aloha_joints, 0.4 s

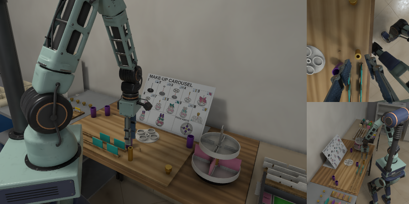R joints -23 20 17 136 -13 26 81, 287 204 130, 0 -1 -100, -49 -87 1, 42. Torso joints 367. Base. Camera 159 -562 639, 25 88 -40, 97 -26 5
[-0.409, 0.344, 0.292, 2.371, -0.234, 0.456, 1.411, 0.30, 0.367, 0.000, 0.000, 0.000]

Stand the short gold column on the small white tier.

[-0.445, 0.409, 0.250, 2.373, -0.274, 0.391, 1.446, 0.30, 0.367, 0.000, 0.000, 0.000]
